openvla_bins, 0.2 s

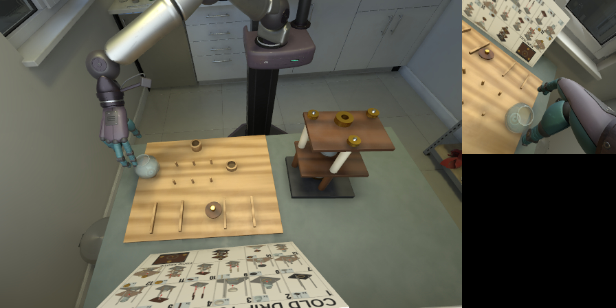R -296 -16 637, 6 58 82, 6 81 -58, 94, tips 15 -8 124, 24 100 126, 6 102 126, -10 40 66, -21 39 60. Base. Camera 662, -5 -58 -82

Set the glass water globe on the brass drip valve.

128 134 137 128 128 128 252 128 128 128 128 128 128 128 128 128 128 128 128 128 128 128 128 128 128
